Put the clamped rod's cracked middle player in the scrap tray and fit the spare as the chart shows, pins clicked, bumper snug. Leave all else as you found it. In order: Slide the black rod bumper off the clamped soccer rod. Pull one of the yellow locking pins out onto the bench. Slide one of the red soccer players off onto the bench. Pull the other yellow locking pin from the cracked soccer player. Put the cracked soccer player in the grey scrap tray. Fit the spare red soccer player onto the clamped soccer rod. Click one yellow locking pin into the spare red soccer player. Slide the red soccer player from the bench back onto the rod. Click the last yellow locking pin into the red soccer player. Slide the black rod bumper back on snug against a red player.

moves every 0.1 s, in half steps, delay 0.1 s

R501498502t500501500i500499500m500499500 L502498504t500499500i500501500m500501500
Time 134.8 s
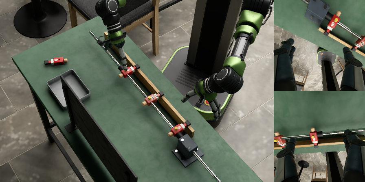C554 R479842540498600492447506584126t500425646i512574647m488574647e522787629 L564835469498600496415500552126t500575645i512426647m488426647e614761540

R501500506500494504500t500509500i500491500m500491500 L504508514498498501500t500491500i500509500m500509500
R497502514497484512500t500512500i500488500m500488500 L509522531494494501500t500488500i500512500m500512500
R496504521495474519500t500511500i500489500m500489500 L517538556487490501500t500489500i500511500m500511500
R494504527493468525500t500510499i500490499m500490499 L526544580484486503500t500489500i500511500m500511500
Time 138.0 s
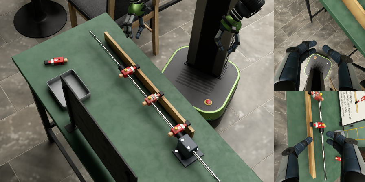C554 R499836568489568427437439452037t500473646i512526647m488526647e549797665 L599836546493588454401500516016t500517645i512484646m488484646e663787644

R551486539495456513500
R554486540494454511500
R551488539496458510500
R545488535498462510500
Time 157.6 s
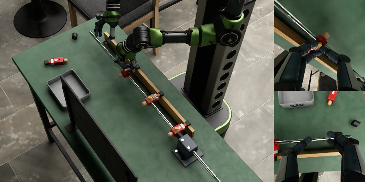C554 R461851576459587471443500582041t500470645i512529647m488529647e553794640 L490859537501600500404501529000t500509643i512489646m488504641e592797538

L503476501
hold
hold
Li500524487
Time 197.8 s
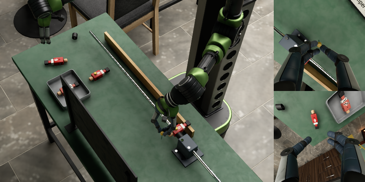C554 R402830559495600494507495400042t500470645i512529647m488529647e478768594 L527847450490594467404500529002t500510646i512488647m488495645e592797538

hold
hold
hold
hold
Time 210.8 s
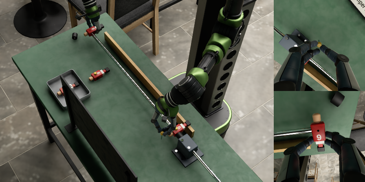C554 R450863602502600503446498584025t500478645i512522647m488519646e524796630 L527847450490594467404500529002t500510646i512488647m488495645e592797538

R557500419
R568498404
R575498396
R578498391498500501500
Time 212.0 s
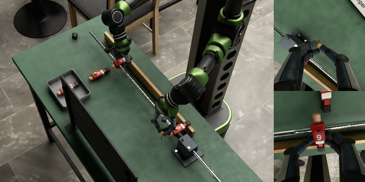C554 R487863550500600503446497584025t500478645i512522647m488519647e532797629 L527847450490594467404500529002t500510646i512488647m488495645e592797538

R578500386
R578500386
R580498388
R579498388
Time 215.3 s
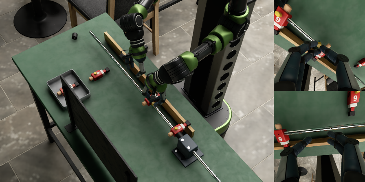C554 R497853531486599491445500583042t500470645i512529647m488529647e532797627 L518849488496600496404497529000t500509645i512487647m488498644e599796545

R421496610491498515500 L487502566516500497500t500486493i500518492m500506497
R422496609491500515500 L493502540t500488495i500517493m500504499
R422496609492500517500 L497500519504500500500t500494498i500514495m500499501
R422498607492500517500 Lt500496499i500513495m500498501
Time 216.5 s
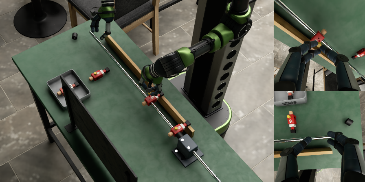C554 R455851585463589474443501582042t500470645i512529647m488529647e549795636 L515849499497600505404496529000t500509646i512488647m488498644e602796545

R456498560497500508500
R474500535
hold
hold
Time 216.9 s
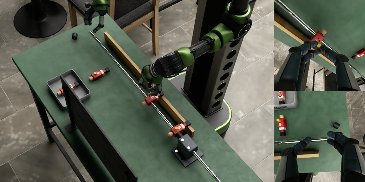C554 R447851595459587471443500582042t500470645i512529647m488529647e546796633 L515849499497600505404496529000t500509646i512488647m488498644e602796545

R503498501
hold
hold
hold
hold
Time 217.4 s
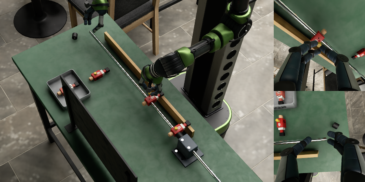C554 R447851595459587472443500582042t500470645i512529647m488529647e546796633 L515849499497600505404496529000t500509646i512488647m488498644e602796545

L502500499
L504500498
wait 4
L501504502
L501508502499502498500
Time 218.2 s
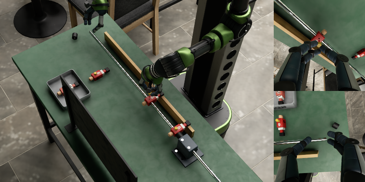C554 R447851595459587472443500582042t500470645i512529647m488529647e546796633 L516849499497600505404496529000t500509646i512488647m488498644e602796545

L501512502498502496500
L502512499
L502514499
L503514501
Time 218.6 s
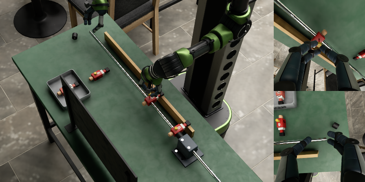C554 R447851595459587472443500582042t500470645i512529647m488529647e546796633 L515851499499600504405497530000t500509646i512488647m488498644e601796545

L501512502
L502512504
L501512502
L501514502
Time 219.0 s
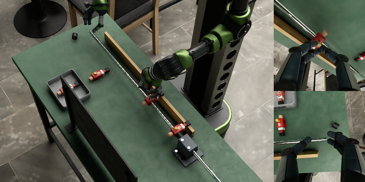C554 R447851595459587472443500582042t500470645i512529647m488529647e546796633 L515854499499600504405497530000t500509646i512488647m488498644e601796545

L503514501
L503516501t500493497i500513495m500501500
L503516501t500491496i500514494m500502499
L503512501t500489495i500516493m500504498
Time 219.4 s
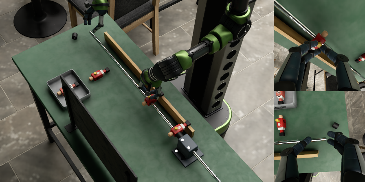C554 R447851595459587472443500582042t500470645i512529647m488529647e546796633 L515856499499600504405497530000t500509646i512488647m488498644e601796545

Lt500488494i500517492m500505497
Lt500487494i500518492m500505497
Lt500486493i500519491m500505497
Lt500487494
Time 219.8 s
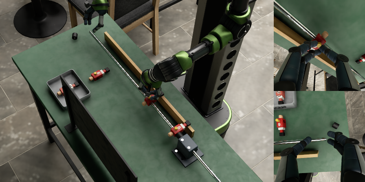C554 R447851595459587472443500582042t500470645i512529647m488529647e546796633 L515857499498600504405497530000t500508645i512488647m488500643e601796545

hold
L502500499500500500500
hold
hold
hold
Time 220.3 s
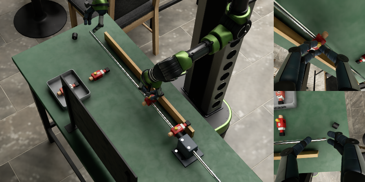C554 R447851595459587472443500582042t500470645i512529647m488529647e546796633 L515857499499600504405497530000t500508645i512488647m488500643e601796545

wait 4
Lt500490496i500516494m500503499
Lt500496499i500506498m500501500
Lt500501500i500499500m500499500
L503500501t500502500i500498500m500498500
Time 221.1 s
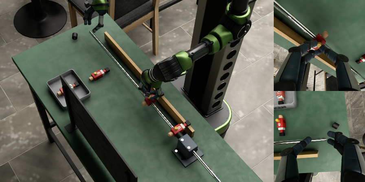C554 R447851595459587472443500582042t500470645i512529647m488529647e546796633 L515857499499600504405497530000t500509645i512487647m488500643e601796545

Lt500503500i500497500m500497500
Lt500504500i500496500m500495500
Lt500507500i500495500m500489502
Lt500507500i500498500m500489503
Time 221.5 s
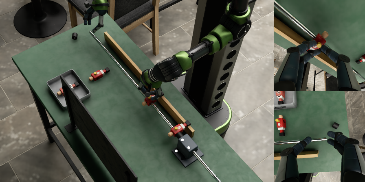C554 R447851595459587472443500582042t500470645i512529647m488529647e546796633 L515857499499600504405498530005t500512645i512483647m488496643e601796545

Lt500504500i500501499m500490502
Lm500493502
L501496502
L501488502
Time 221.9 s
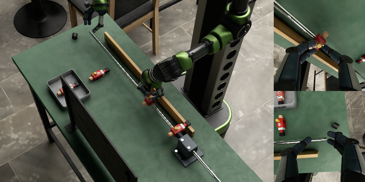C554 R447851595459587472443500582042t500470645i512529647m488529647e546796633 L515857499499600504405497530016t500518645i512483646m488485646e601796545

L503478501
L507474497497500499500
L514476492
L521486487495500498500
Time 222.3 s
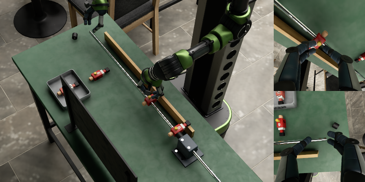C554 R447851595459587472443500582042t500470645i512529647m488529647e546796633 L516853499499600503405498530017t500518645i512483646m488484646e601796545

L523496484493500499500
L521508487
L512516493
L506522498
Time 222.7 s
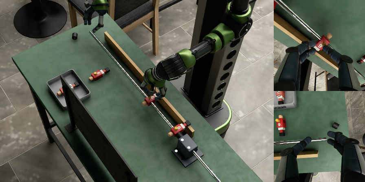C554 R447851595459587472443500582042t500470645i512529647m488529647e546796633 L519853496500600500405500530017t500518645i512483646m488484646e602796546

L503522501
L504522500
Lt500503502
hold
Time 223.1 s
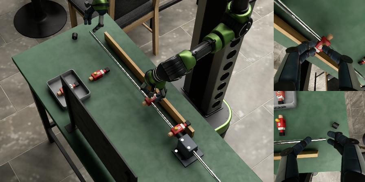C554 R447851595459587472443500582042t500470645i512529647m488529647e546796633 L519855496499600500405499530015t500516644i512483646m488484646e602796546

Lt500503502
hold
hold
L503490501t500503501
L501474502
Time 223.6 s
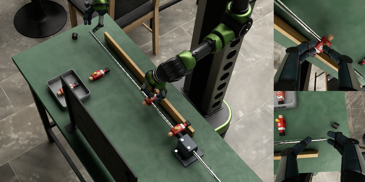C554 R447851595459587472443500582042t500470645i512529647m488529647e546796633 L519856496499600500405499530016t500517645i512483646m488484646e602796546

L489468509t500502501
L474472520t500499500
L451486538
L429496552
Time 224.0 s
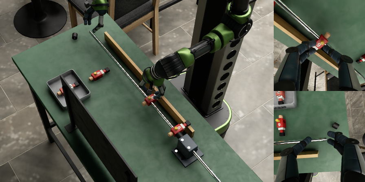C554 R447851595459587472443500582042t500470645i512529647m488529647e546796633 L517852498500600500405500530018t500519646i512483646m488484646e602796546

L410502564t500499499
L401504573500500500500
L395504575
L394504578
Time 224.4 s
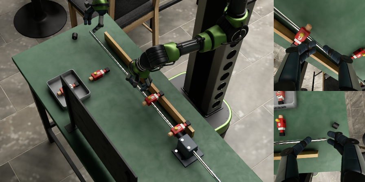C554 R447851595459587472443500582042t500470645i512529647m488529647e546796633 L501852508500600500405501530017t500518645i512483646m488484646e597797540

L396506577
L396504577
L396504577
L393504576
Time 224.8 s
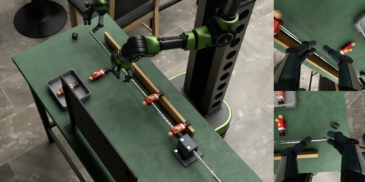C554 R447851595459587472443500582042t500470645i512529647m488529647e546796633 L483853521501600500405501530017t500518645i512483646m488484646e585797536

L393508576
L397516574
L409532567
L422546557
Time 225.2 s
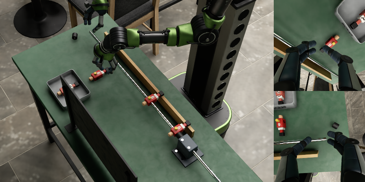C554 R447851595459587472443500582042t500470645i512529647m488529647e546796633 L464855534501600500405501530017t500518645i512483646m488484646e569794536

L444550543
L464544528
L482528514
hold
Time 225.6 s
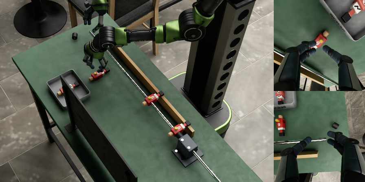C554 R447851595459587472443500582042t500470645i512529647m488529647e546796633 L454864541501600500405501530017t500518645i512483646m488484646e556790537

L500502500
hold
hold
hold
hold
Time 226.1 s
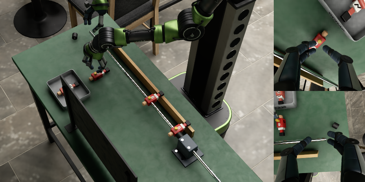C554 R447851595459587472443500582042t500470645i512529647m488529647e546796633 L454865541500600500405500530017t500518645i512483646m488484646e555789537

L502512499
L504524498
L503532497
L503532497
L504522498
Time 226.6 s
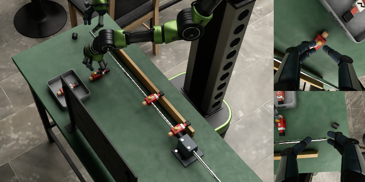C554 R447851595459587472443500582042t500470645i512529647m488529647e546796633 L454868541500600500405500530017t500518645i512483646m488484646e554789537

hold
hold
Lt500497500i500503500m500504500
L502500499t500496500i500504500m500505500
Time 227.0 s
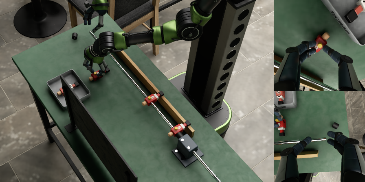C554 R447851595459587472443500582042t500470645i512529647m488529647e546796633 L454871541500600500405500530017t500517645i512483646m488484646e553788537

L502500499i500504500
Lt500496500i500504500m500505500
Lt500496500i500504500m500505500
Lt500496500i500504500m500505500
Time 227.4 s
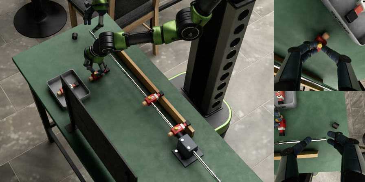C554 R447851595459587472443500582042t500470645i512529647m488529647e546796633 L454871541500600500405500530008t500513645i512488646m488489646e553788537

Lt500501500i500499500m500505500
Lt500499500i500501500m500501500
Lt500495498i500504498m500502498
Lt500491496i500507497m500504497
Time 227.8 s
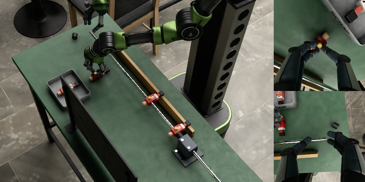C554 R447851595459587472443500582042t500470645i512529647m488529647e546796633 L454871541500600500405500530005t500512645i512488647m488494647e553788537

Lt500490496i500509497m500506497
Li500509497
hold
Li500510496
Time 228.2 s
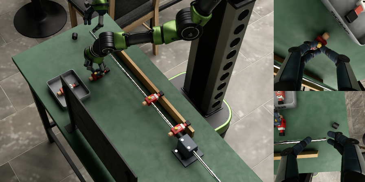C554 R447851595459587472443500582042t500470645i512529647m488529647e546796633 L454871541500600500405500530000t500510644i512488646m488499644e553788537

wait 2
L502486499
L502470499
L502454499
L504448500
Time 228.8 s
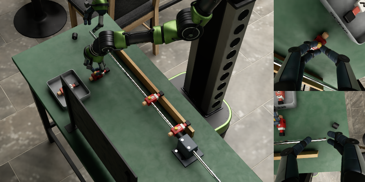C554 R447851595459587472443500582042t500470645i512529647m488529647e546796633 L454868541500600500405500530000t500509644i512488646m488499644e554789537

L504434498
R503498497 L505422496
R508502479 L511420489498498501500
R515504454 L520430481496498502500
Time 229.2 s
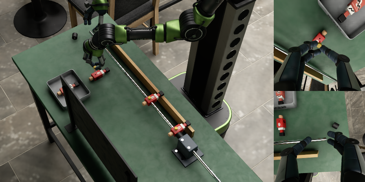C554 R447851595459587472443500582042t500470645i512529647m488529647e546796633 L454857541500600500405500530000t500509644i512488646m488499644e557790537

R524508423 L538446462492500501500
R532510395 L555462440488500503500
R537512378498498501500 L573480421486500504500
R540514370 L583490408484500504500
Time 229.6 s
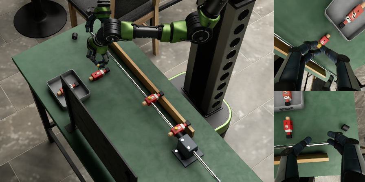C554 R451853581459587472443500582042t500470645i512529647m488529647e546796635 L461848533498600495404500529000t500509644i512488646m488499644e563792536

R539514368 L587496404483500505500
R538520369 L587498402483500505500
R536536380498498501500 L587500404483500505500
R532552395 L587500404482500503500
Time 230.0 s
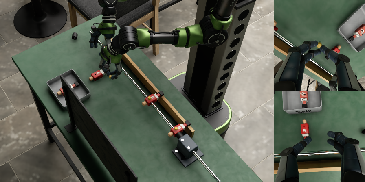C554 R457856559459587472443500582042t500470645i512529647m488529647e542796637 L475847517495599486404499529000t500509644i512488646m488499644e578796535

R524556423 L587500404480500504500
R517548447 L587498404480500504500
R510530472 L585498408481500506500
R506514489 L579498414483500505500
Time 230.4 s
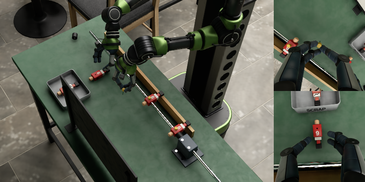C554 R461865546459587471442500582042t500470645i512529647m488529647e536797634 L490847500492597475404500529000t500509644i512488646m488499644e591797537

L564498431486500504500
L548498449490500502500
L527500471494500501500
hold
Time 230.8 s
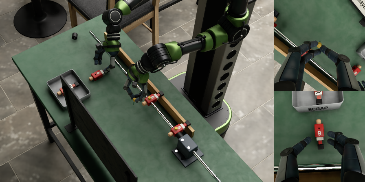C554 R461866545459586471442500581042t500470645i512529647m488529647e535797633 L500847489490594469405499530000t500509644i512488646m488499644e599796541

hold
hold
hold
R497518499
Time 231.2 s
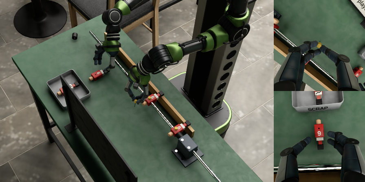C554 R461866545459586471442500581042t500470645i512529647m488529647e535797633 L501847487490594468404500530000t500509644i512488646m488499644e599796542

R494536496
R491550493 L503498501
R491548493 Lt500494498i500511496
R494534496
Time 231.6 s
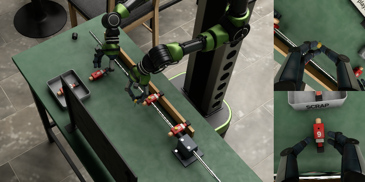C554 R460872544459586471442500581042t500470645i512529647m488529647e533797631 L501847488490594468404500530000t500509644i512488646m488499644e599796542

hold
hold
Rt500503501i500495500m500496500
Rt500511501i500488500m500488500
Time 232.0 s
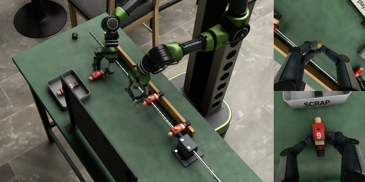C554 R459875544459586471442500581042t500470645i512529647m488529647e532797629 L501847487490594468404500530000t500510645i512488646m488499644e599796542

Rt500511500i500488500m500488500
Rt500509500i500492500m500492500
Rt500503498i500497498m500499499
Rt500508497i500493497m500496498
Rt500513495i500489496m500492497
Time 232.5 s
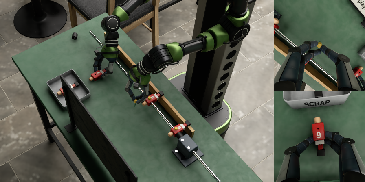C554 R459875544459586471442500581027t500477646i512522648m488520647e532797629 L501847488490594468404500530000t500510645i512488646m488499644e599796542

Rt500512495m500492497
Rt500513495i500488496m500491497
Rt500512496
Ri500487496
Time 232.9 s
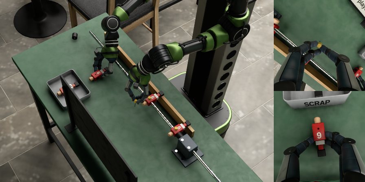C554 R459875544459587471442500581025t500479645i512522647m488520646e532797629 L501847487490594468404500530000t500510645i512488646m488499644e599796542

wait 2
R501478502
R501456502
R500432504
R498422510
